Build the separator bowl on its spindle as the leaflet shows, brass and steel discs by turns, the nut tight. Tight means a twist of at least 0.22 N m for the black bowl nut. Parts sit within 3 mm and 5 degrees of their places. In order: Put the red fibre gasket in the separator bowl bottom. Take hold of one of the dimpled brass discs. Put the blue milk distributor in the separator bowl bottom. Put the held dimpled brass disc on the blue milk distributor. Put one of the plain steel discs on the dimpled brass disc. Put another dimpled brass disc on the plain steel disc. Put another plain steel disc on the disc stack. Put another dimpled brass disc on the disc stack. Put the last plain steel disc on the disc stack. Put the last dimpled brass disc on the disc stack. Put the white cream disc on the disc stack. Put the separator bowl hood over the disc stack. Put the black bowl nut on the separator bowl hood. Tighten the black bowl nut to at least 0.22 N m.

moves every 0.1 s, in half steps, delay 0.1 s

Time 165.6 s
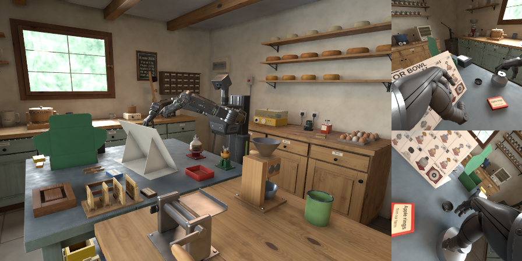C512 R411592682500600500435500424062t512502604i520576605m505576605r492534555l483533550e456546769 L457556613484581557596500527025t513487590i514434591m505463562r492466555l482467550e556551596

R434512547
R467504523
hold
hold
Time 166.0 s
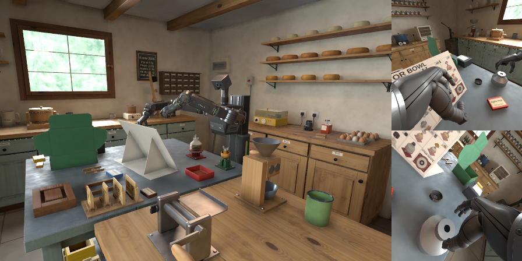C512 R396595692501600500435500424062t512502604i520576605m505576605r492534555l483533550e456550770 L457556613484581557596500527025t513487590i514434591m505463562r492466555l482467550e556551596

R503498499500500500500
hold
hold
R506526499
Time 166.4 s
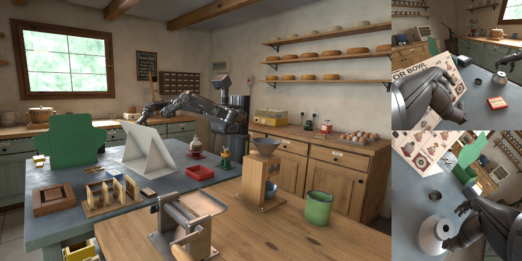C512 R395595692500600500435500424062t512502604i520576605m505576605r492534555l483533550e456550769 L457556613484581557596500527025t513487590i514434591m505463562r492466555l482467550e556551596

R507550497
R506558499
R504546501
R503526502
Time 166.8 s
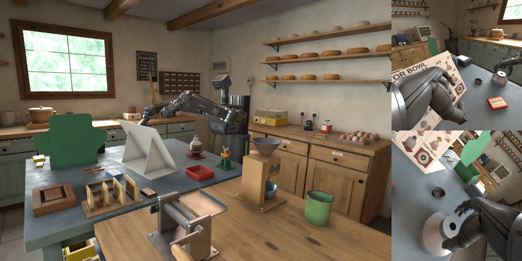C512 R395602692500600500435500424062t512502604i520576605m505576605r492534555l483533550e455553769 L457556613484581557596500527025t513487590i514434591m505463562r492466555l482467550e556551596

hold
hold
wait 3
R503498499
hold
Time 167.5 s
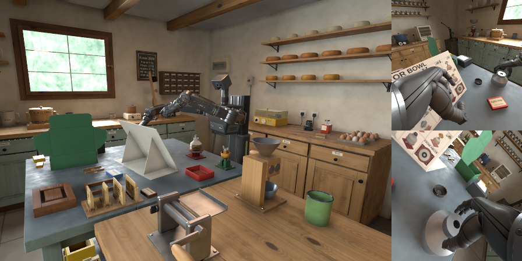C512 R395605692500600500435500424062t512502604i520576605m505576605r492534555l483533550e455554770 L457556613484581557596500527025t513487590i514434591m505463562r492466555l482467550e556551596

hold
R503498499
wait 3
Rt500505500i500495500m500495500
hold
Rt500505500i500495500m500495500
Rt500505500i500495500m500495500
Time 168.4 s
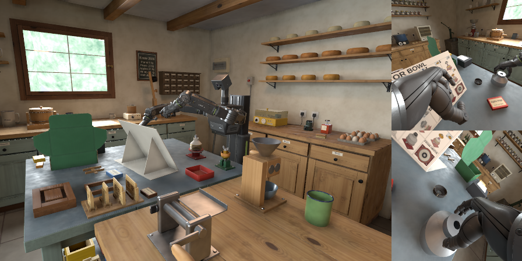C512 R396605692500600500435500424055t512505605i520573605m505573606r492534555l483533550e455554769 L457556613484581557596500527025t513487590i514434591m505463562r492466555l482467550e556551596

Rt500504500i500495500m500495500
Rt500504500i500495500m500495500
Rt500504500i500495500m500500499
Rt500499500i500495500
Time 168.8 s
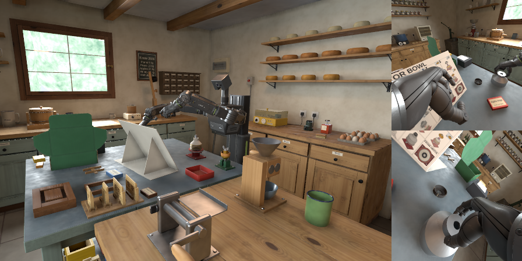C512 R396605692500600500435500424047t513509605i520568605m505569606r492534555l483533550e455554769 L457556613484581557596500527025t513487590i514434591m505463562r492466555l482467550e556551596

R503498502t501513498i500494499m500493498r500500499l500500499
Rt502527494i499488498m500486497r500500498l500500498
Rt504538488i498483496m499481495r500500497
Rt503536489i498483496l500500498
R503482499t503537488i498480495m499479494r500500498l500500498
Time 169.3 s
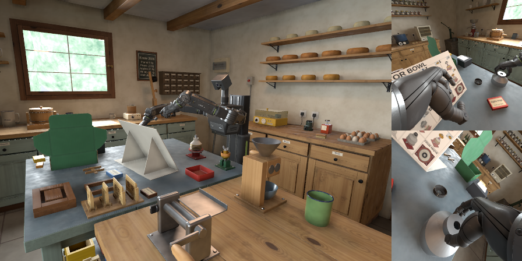C512 R396605692500600500435500424042t513512604i520565605m505567605r492534554l482533549e455554770 L457556613484581557596500527025t513487590i514434591m505463562r492466555l482467550e556551596

R506454499r500500498
R518424491r500500498l501500498e505462496
R538406480
R556400468t503538487i498482496m501480494r500500498l500501498
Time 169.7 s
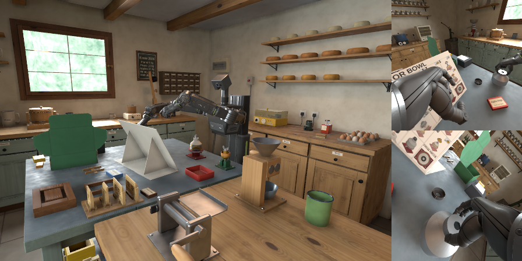C512 R396599691500600500435500424041t513512604i521564605m504566605r492533551l482533546e455552770 L457556613484581557596500527025t513487590i514434591m505463562r492466555l482467550e556551596

R567400459
R575402455
R580404451r499501498l500501498
R583406450e515444471
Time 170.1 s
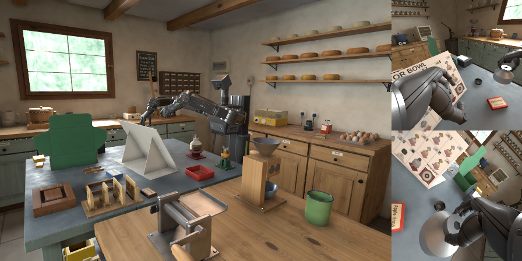C512 R405584686500600500435500424041t513512604i521564605m505567605r492533549l482534545e457543769 L457556613484581557596500527025t513487590i514434591m505463562r492466555l482467550e556551596

R587410448
R591418446
R596428442i497482495r500501499
R600440440
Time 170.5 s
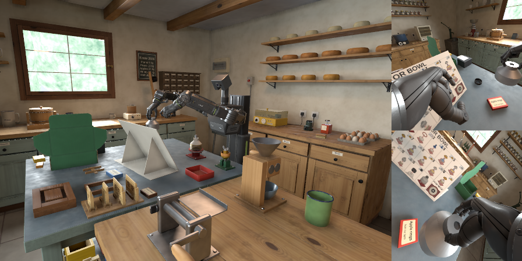C512 R421567675500600500435500424041t513512604i521564605m505567605r491534548l482535543e460533764 L457556613484581557596500526025t513487590i514434591m505463562r492466555l482467550e556551596

R604450438e521456449
R608462436e523456445
R609472434e524460441
R611484433e524466437
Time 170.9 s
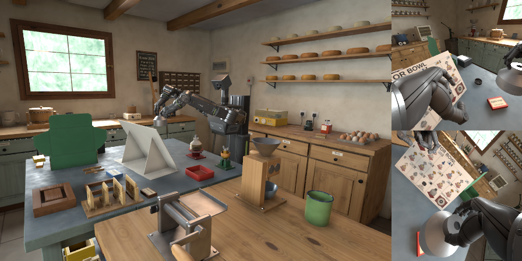C512 R439558664500600500435500424041t513512604i521563605m505567605r492535547l482535543e463525756 L457556613484581557596500526025t513487590i514434591m505463562r492466555l482467550e556551596

R611492433e528472432
R614496433e532474429
R613498435e537476426
R611498433e539478422
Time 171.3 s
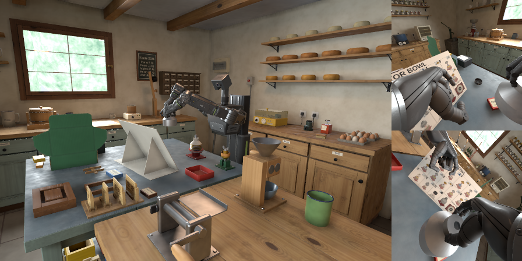C512 R458556651500600500435500424041t513512604i521563605m505567605r492535547l482535543e468519745 L457556613484581557596500526025t513487590i514434591m505463562r492466555l482467550e556551596

R611496433e546480420
R611496433e550484418
R613498435e561482418
R611498433e569482421
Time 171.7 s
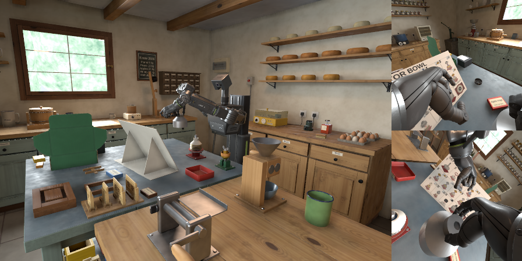C512 R478556639500600501435501424041t513512604i521563605m505567605r492535547l482535543e476515731 L457556613484581557596500527025t513487590i514434591m505463562r492466555l482467550e556551596

R611498433
R602514439
R587542451
R560550469
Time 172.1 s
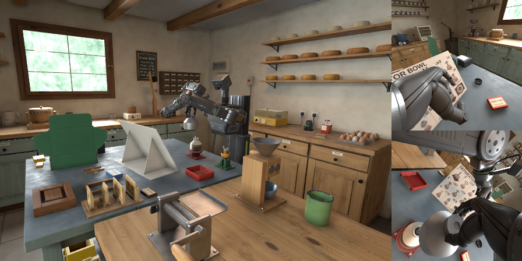C512 R497557626500600501435501424041t513512604i521563605m505567605r492535547l482535543e488513717 L457556613484581557596500527025t513487590i514434591m505463562r492466555l482467550e556551596

R532534486
hold
hold
hold
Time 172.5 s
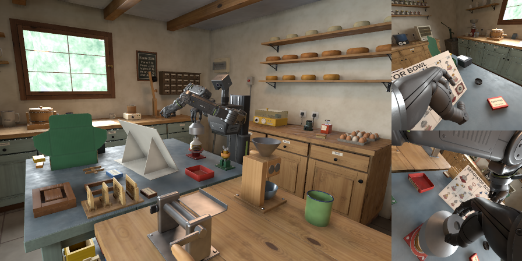C512 R505564621500600500435500424041t513512604i521563605m505567605r492535547l482535543e492515711 L457556613484581557596500527025t513487590i514434591m505463562r492466555l482467550e556551596

R501498503
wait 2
R499498504
hold
R499498504t505538487i496482495m500480493r500501500
hold
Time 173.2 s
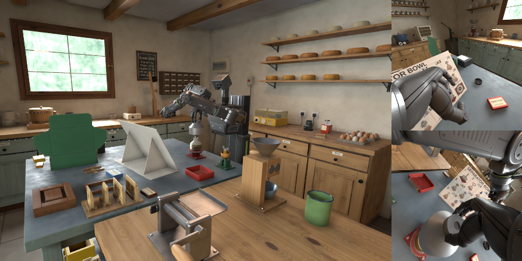C512 R505564622500600500435500424041t513512604i521563605m505567605r492535547l482535543e492515711 L457556613484581557596500527025t513487590i514434591m505463562r492466555l482467550e556551596

hold
R499522504501500503500e487522491
R499546504502500504500e480536484
R499568504502500504500t501538487e478542480
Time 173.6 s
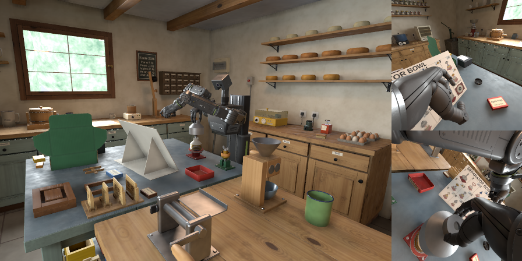C512 R505565622500600500435500424041t515512605i519564605m505566605r492536547l482535543e491516711 L457556613484581557596500527025t513487590i514434591m505463562r492466555l482467550e556551596

R501574503e476546481
R502580504e475554480
R502578504e472562481
R502564504e474560482
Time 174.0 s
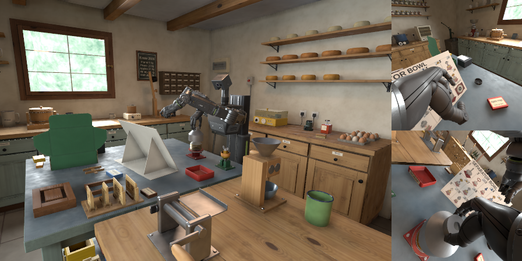C512 R504578622498600501435500424041t514512604i519564605m505566605r492536547l482535543e487524708 L457556613484581557596500527025t513487590i514434591m505463562r492466555l482467550e556551596

R502550504
R502538504
R502532504
R502522504
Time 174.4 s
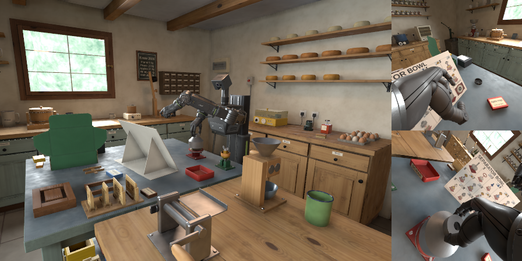C512 R504588622498600501435500424041t514512604i519564605m505566605r492536547l482535543e483532705 L457556613484581557596500527025t513487590i514434591m505463562r492466555l482467550e556551596

Rt501538487
hold
hold
Rt500529492i499486497m500485495
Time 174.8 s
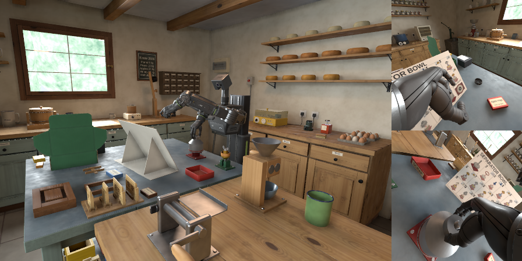C512 R504591622498600501435500424041t513512604i519564605m505566605r492536547l482535543e483534705 L457556613484581557596500527025t513487590i514434591m505463562r492466555l482467550e556551596

Rt500510499i500495500m500495499
Rt500499500i500501500m500501500
Rt501499500i499501500
R501498503t500498500i499501500m500501500
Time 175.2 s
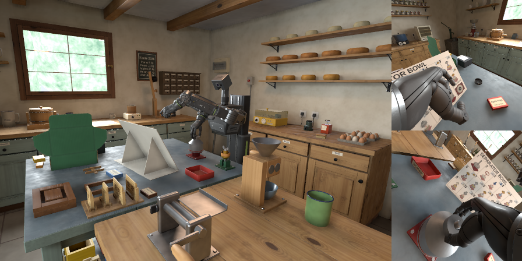C512 R505591622498600501435500424043t513511605i520565606m505568605r492536547l482535543e483534705 L457556613484581557596500527025t513487590i514434591m505463562r492466555l482467550e556551596

Rt500498500i499502500m500501500
Rt500494500i500505500m500505500r500499501l500500501
Rt500491500i500512500m500511500r500498503l501498502
Rt500493500i501509500m500509500r500499505l500498504
Rt499497500i501504500m500504500r500499503l500499503
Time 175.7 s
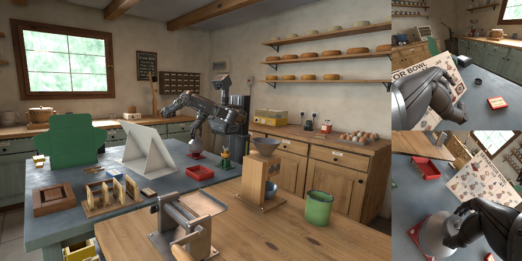C512 R504591622498600501435500424056t513504605i519572606m505574605r492535548l482534544e483534705 L457556613484581557596500527025t513487590i514434591m505463562r492466555l482467550e556551596

R501492503m500499500r500500502l500500502
R501460503r500500502l500500501
R495426507500504500500t500501500l500500501
R476414525500512500500r500500502l500500501
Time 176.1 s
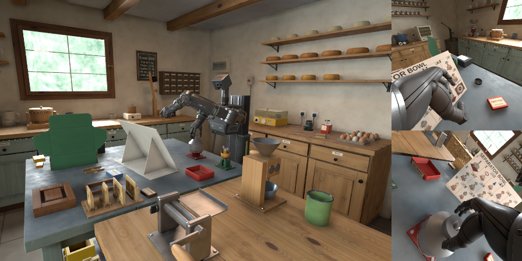C512 R505589622498600501435500424063t513501605i520576606m505577605r492534552l482533547e483533705 L457556613484581557596500527025t513487590i514434591m505463562r492466555l482467550e556551596

R452424545500522500500r500500502l500500501e491448545
R423450566499530502500l500500501e481444562
R406474581499534502500r500500502l501500501e476444573
R397488587500536500500l501500501e482442580
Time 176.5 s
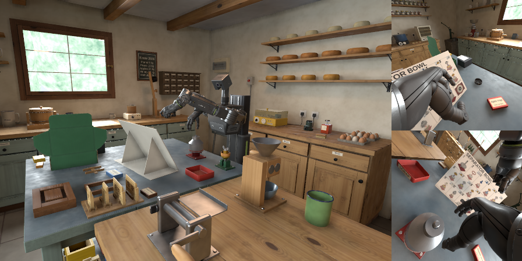C512 R497577628498600501427499431062t513502605i520576606m505577605r492534554l482533548e482525712 L457556613484580557596500527025t513487590i514434591m505463562r492466555l482467550e556551596

R394494590500536500500l500500501e495436581
R393496592500536500500l500500501e499444579
R393496592500536500500e487466576
R393500592501536498500e474488572
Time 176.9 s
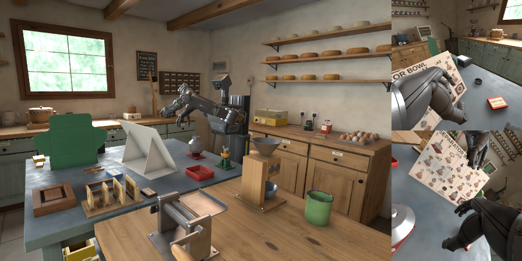C512 R479575643498600501414499448062t513502605i520576606m505577605r492534556l482533549e479514727 L457556613484581557596500527025t513487590i514434591m505463562r492466555l482467550e556551596

R393506592501534498500e481490567
R394510590502534501500e488488560
R397512589502534501500e487494557
R401516587502534501500e481506552
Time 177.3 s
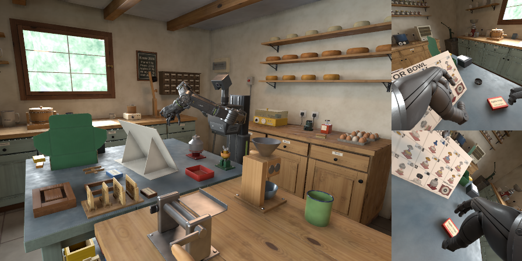C512 R460576658499600501406500467062t513502605i520576606m505577605r492534556l482533550e476511740 L457556613484581557596500527025t513487590i514434591m505463562r492466555l482467550e556551596

R399522586500534500500e476514549
R399526586500534500500
R401530584500534500500
R403534584499534502500
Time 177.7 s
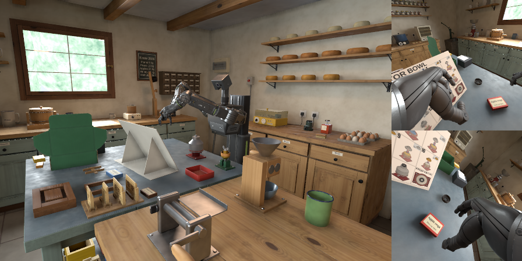C512 R443579673500600501401500487062t513502605i520576606m505577605r492534556l482533550e473512749 L457556613484581557596500527025t513487590i514434591m505463562r492466555l482467550e556551596

R406536581501534503500
R406538581502534501500
R406538581502534501500
R406540581500534500500
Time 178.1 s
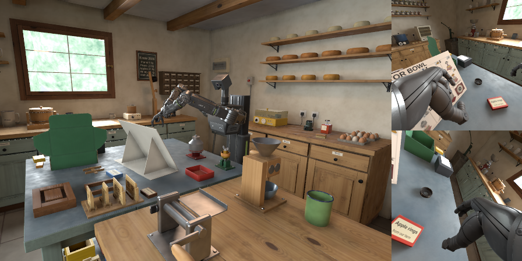C512 R426585688500600500400500508062t513502605i520576606m505577605r492534556l482533550e468518757 L457556613484581557596500527025t513487590i514434591m505463562r492466555l482467550e556551596

R406540581499532502500
R406540581499532502500e478538514
R412538578501532503500e479542510
R440526556501522503500e482534505
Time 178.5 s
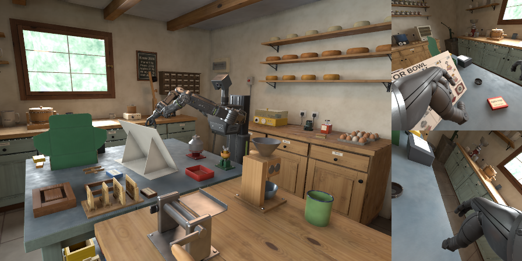C512 R411592700501600500403501525062t513502605i520576606m505577605r492534556l482533550e463525761 L457556613484581557596500527025t513487590i514434591m505463562r492466555l482467550e556551596

R471512528
hold
hold
hold
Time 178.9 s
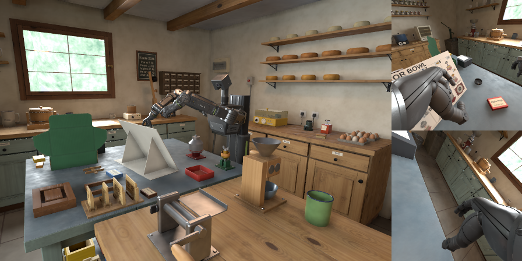C512 R401596709500600500407500537062t513502605i520576606m505577605r492534556l482533550e462529763 L457556613484581557596500527025t513487590i514434591m505463562r492466555l482467550e556551596

hold
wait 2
R503498499
hold
hold
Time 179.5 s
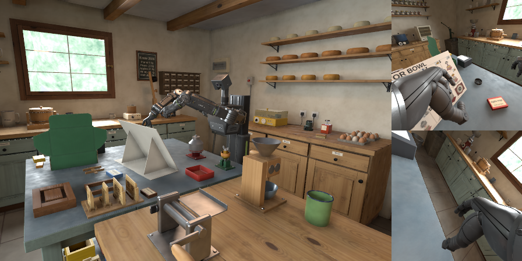C512 R401596708500600500407500536062t513502605i520576606m505577605r492534556l482533550e462529762 L457556613484581557596500527025t513487590i514434591m505463562r492466555l482467550e556551596

hold
hold
B500497501
B499491504
B498485507
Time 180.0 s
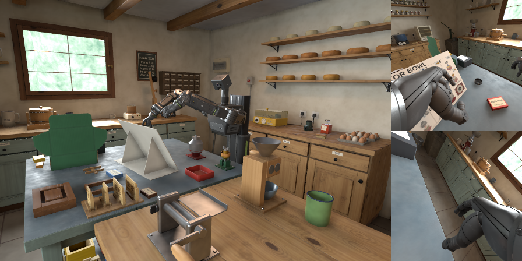C512 R401596708500600500407500536062t513502605i520576606m505577605r492534556l482533550e461529763 L457556613484581557596500527025t513487590i514434591m505463562r492466555l482467550e556551597

B497479509
B497473512
B497468514
B496462517
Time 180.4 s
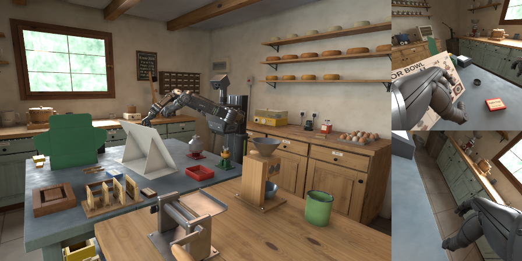C512 R398596712500600500406499534062t513502605i520576606m505577605r492534556l482533550e457529768 L457556618482581557596500529025t513487590i514434591m505463562r492466555l482467550e556551604

B495457519
B495452521
B495448523
B494443526
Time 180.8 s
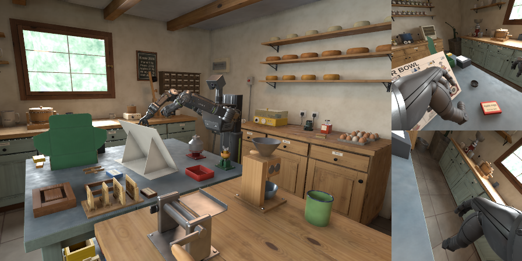C512 R391596718500600500404499528062t513502605i520576606m505577605r492534556l482533550e446529778 L455556628479580556594500535025t513487590i514434591m505463562r492466555l482467550e555551620

B494439527
B494436528
B494434529
B493431531
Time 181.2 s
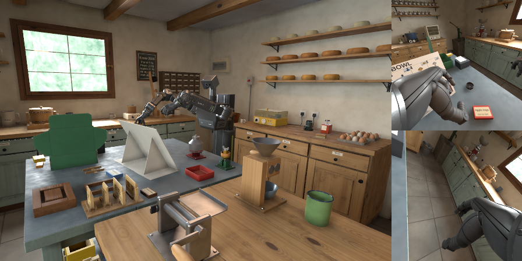C512 R381596727500600500402500521062t513502605i520576606m505577605r492534556l482533550e431529791 L451556643475581554591500542025t513487590i514434591m505463562r492466555l482467550e552551643

B493429532
B493428532
B493428532
B493427532
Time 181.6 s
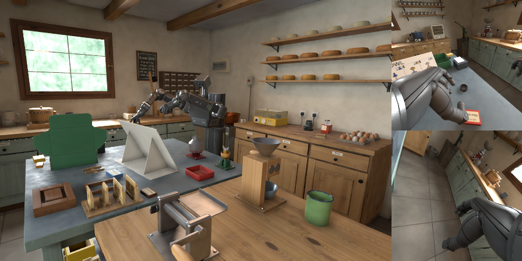C512 R369596736500600500401500512062t513502605i520576606m505577605r492534556l482533550e411529805 L447556657470581551587500550025t513487590i514434591m505463562r492466555l482467550e546551669

B494427532
B494428532
B493429532
B493431531
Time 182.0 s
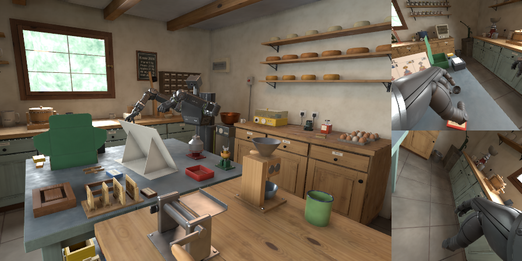C512 R352596745500600500400500501062t513502605i520576606m505577605r492534556l482533550e390529817 L438556676465581548581500559025t513487590i514434591m505463562r492466555l482467550e537551695

B494434529
B494437528
B494439527
B494443525
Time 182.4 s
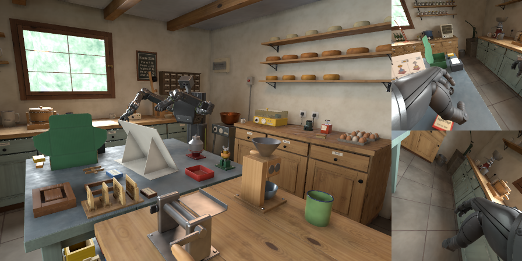C512 R338596752500600500400500492062t513502605i520576606m505577605r492534556l482533550e369529826 L430556690461581544575500566025t513487590i514434591m505463562r492466555l482467550e526551718

B495448523
B495452521
B495457520
B496462517
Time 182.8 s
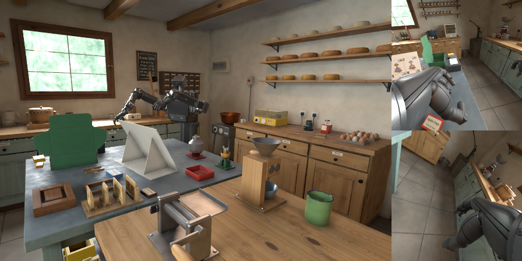C512 R326596756500600500401500485062t513502605i520576606m505577605r492534556l482533550e352529833 L422556701458581541570500571025t513487590i514434591m505463562r492466555l482467550e517551736

B497467514
B497473512
B497479510
B498485507
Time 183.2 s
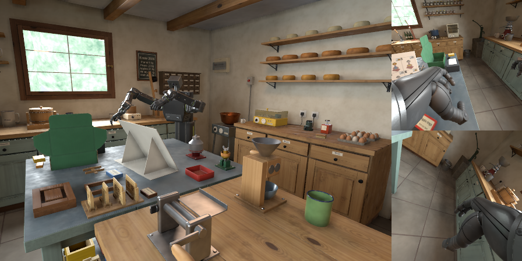C512 R319596758500600500402500481062t513502605i520576606m505577605r492534556l482533550e341529836 L417556708456581539567500574025t513487590i514434591m505463562r492466555l482467550e510551747

B499492504
hold
hold
hold
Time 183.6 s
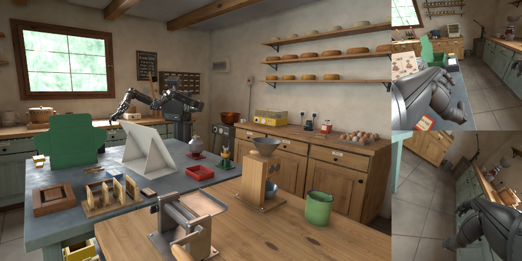C512 R317596759500600500402500479062t513502605i520576606m505577605r492534556l482533550e338529837 L416556710455581539566500575025t513487590i514434591m505463562r492466555l482467550e508551750

hold
hold
B501499501
B503496503
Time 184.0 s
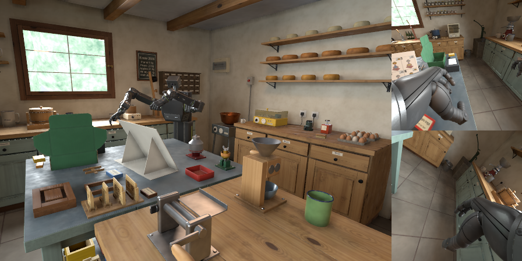C512 R317596758500600500402500479062t513502605i520576606m505577605r492534556l482533550e338529837 L416556709455581539566500575025t513487590i514434591m505463562r492466555l482467550e508551750

B508491508
B514486514
B520480519
B525475523
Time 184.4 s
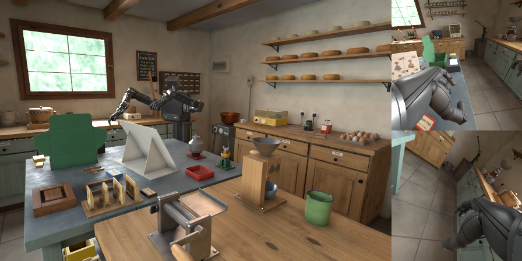C512 R316596754499600500403499477062t513502605i520576606m505577605r492534556l482533550e334529832 L416556707454581538564501577025t513487590i514434591m505463562r492466555l482467550e506551750

B529470527
B533466532
B537462536
B541459539
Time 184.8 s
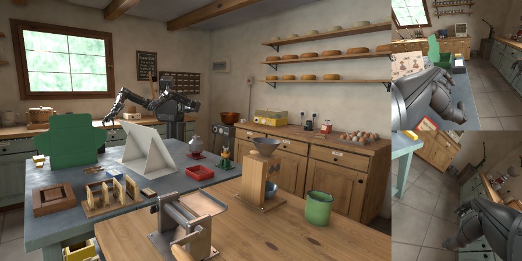C512 R308596737500600500405500469062t513502605i520576606m505577605r492534556l482533550e320529817 L412556699451581534558500582025t513487590i514434591m505463562r492466555l482467550e498551749

B545456541
B547453544
B549451546
B550450547
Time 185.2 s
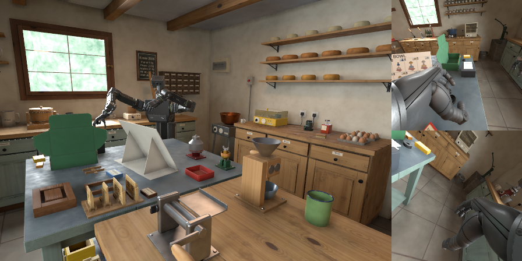C512 R300596710500600500410500457062t513502605i520576606m505577605r492534556l482533550e302529791 L407556685448581528547500588025t513487590i514434591m505463562r492466555l482467550e487551746

B551450547
B551450548
B550451547
B549452546
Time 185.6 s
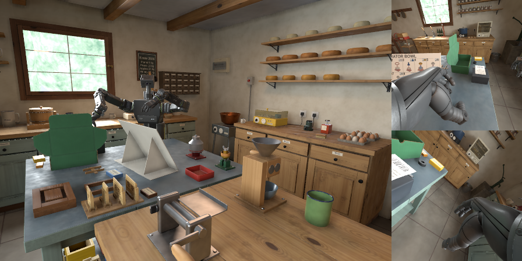C512 R294596679500600500417500445062t513502605i520576606m505577605r492534556l482533550e285529759 L404556670444581520534500594025t513487590i514434591m505463562r492466555l482467550e475551741

B547454544
B544456542
B541459539
B538462536
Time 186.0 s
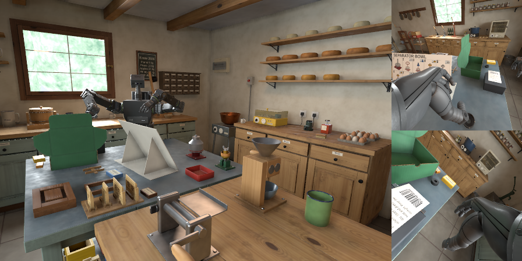C512 R293596649500600500425500434062t513502605i520576606m505577605r492534556l482533550e273529728 L403556655442581512521500598025t513487590i514434591m505463562r492466555l482467550e464551735

B534466532
B529470528
B524475523
B519480518
